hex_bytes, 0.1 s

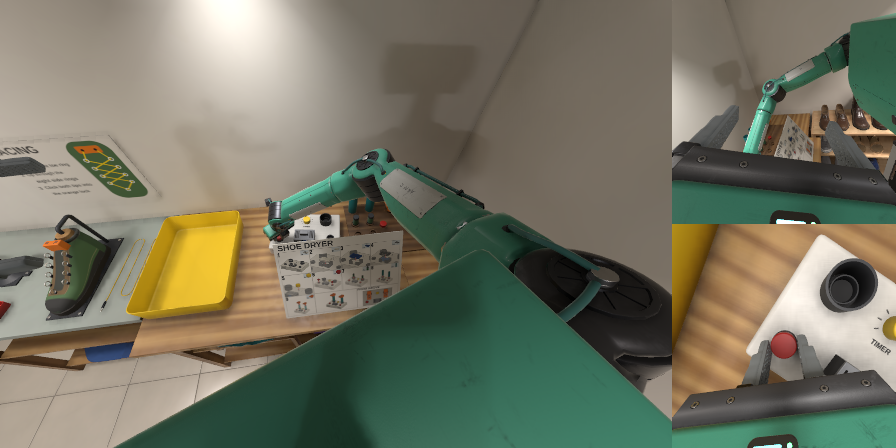R -235 770 535, -23 94 24, 73 0 68, 33. L -351 192 164, 93 10 36, 30 37 -88, 110. Base. Head -27 52. Camera 855, 0 79 61, 100 0 0

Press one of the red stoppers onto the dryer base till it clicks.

80080080080080080096D803804801800800800000800800800800800
